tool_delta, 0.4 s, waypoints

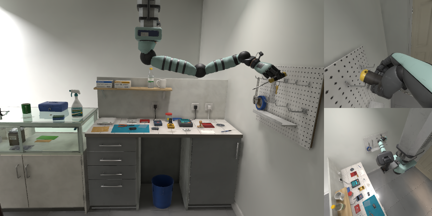R 691 76 1252, 75 65 -10, -3 -11 -99, 26, tips 15 25 124, 22 67 125, 5 66 125, -12 43 56, -28 40 51. Base. Camera 1514, 1 22 98, 100 -3 0

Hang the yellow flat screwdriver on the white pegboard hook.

R489496514500499500485t503529490i499484495m500486494r500500500l500500500 B500500500
